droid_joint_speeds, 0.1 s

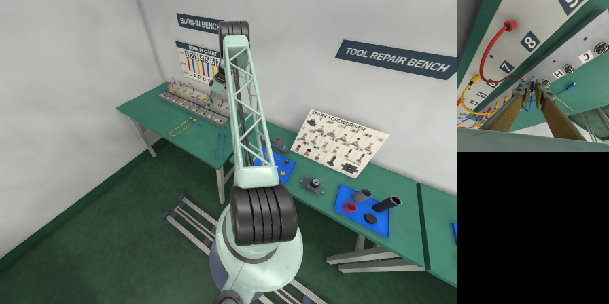R joints 50 68 61 35 55 -109, 803 -682 894, 37 28 -88, -61 79 0, 12. Torso joints 224. Base. Camera 23 148 1648, 36 -52 -78, -82 -57 0

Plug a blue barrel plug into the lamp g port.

[0.00, 0.01, 0.01, 0.01, -0.02, -0.01, 1.00, 0.000, 0.000, 0.000, 0.00]
